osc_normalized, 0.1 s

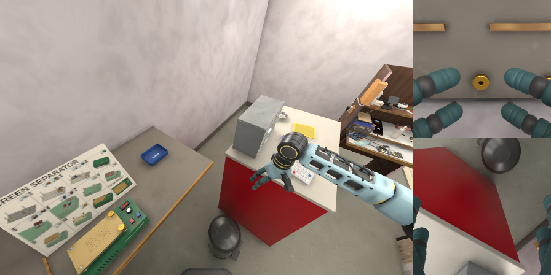R 418 -257 255, 0 0 -100, 0 100 0, 112, tips 19 -66 131, 19 66 131, -19 66 131, -19 -66 131. L 10 662 63, 0 0 -100, -61 -79 0, 34, tips 19 25 109, 19 -25 109, -19 -25 110, -19 25 110. Base. Head 0 43. Camera 134 1 776, 73 0 -68, 0 -100 0

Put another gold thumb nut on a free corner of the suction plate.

[0.000, 0.000, 0.000, 0.000, 0.000, 0.000, -1.00, 0.000, 0.000, 0.000, 0.000, 0.000, 0.000, 0.000, 0.000, 0.000, 0.000, 0.000, 0.000, -0.011, 0.009, -0.049, -0.002, -0.007, 0.001, 0.39, 0.000, 0.000, 0.000, 0.000, 0.000, 0.000, 0.000, 0.000, 0.000, 0.000, 0.000, 0.000, 0.000, 0.000, 0.000, 0.000, 0.000]
